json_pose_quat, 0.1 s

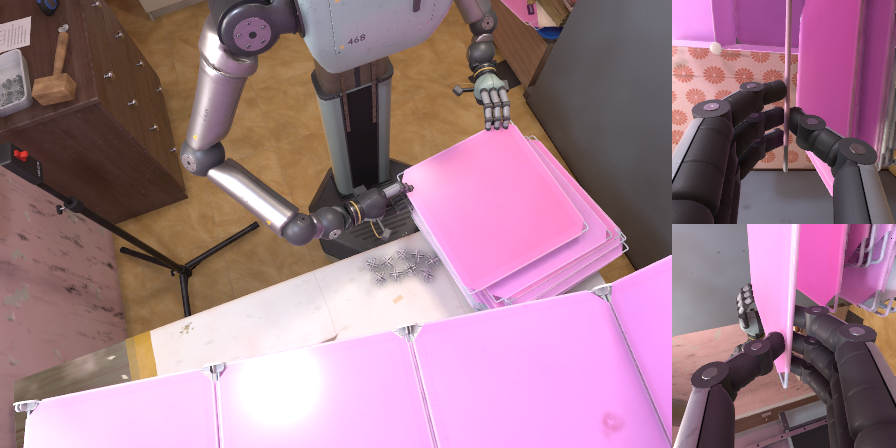R 298 -1 939, -15 95 -28, 4 -28 -96, 0, tips 0 -7 142, 23 8 147, 0 5 146, -23 3 145. L 207 289 936, 96 -27 -6, -6 2 -100, 0, tips 0 9 144, 23 -7 146, 0 -5 146, -23 -4 145. Camera 719 -237 1937, -37 3 -93, 33 94 -10
{"right": {"position": [0.298, -0.001, 0.939], "rotation": [0.598, -0.798, -0.062, 0.050], "gripper": 0.000, "thumb": [0.000, -0.007, 0.142], "index": [0.023, 0.008, 0.147], "middle": [0.000, 0.005, 0.146], "ring": [-0.023, 0.003, 0.145]}, "left": {"position": [0.207, 0.289, 0.936], "rotation": [0.414, -0.438, 0.581, -0.547], "gripper": 0.000, "thumb": [0.000, 0.009, 0.144], "index": [0.023, -0.007, 0.146], "middle": [0.000, -0.005, 0.146], "ring": [-0.023, -0.004, 0.145]}}

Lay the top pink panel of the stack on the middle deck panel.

{"right": {"position": [0.298, -0.001, 0.961], "rotation": [0.598, -0.797, -0.064, 0.048], "thumb": [0.000, 0.018, 0.128], "index": [0.023, -0.014, 0.136], "middle": [0.000, -0.012, 0.137], "ring": [-0.023, -0.012, 0.137]}, "left": {"position": [0.208, 0.289, 0.956], "rotation": [0.415, -0.438, 0.582, -0.545], "thumb": [0.000, -0.020, 0.125], "index": [0.023, 0.011, 0.138], "middle": [0.000, 0.010, 0.138], "ring": [-0.023, 0.010, 0.138]}}
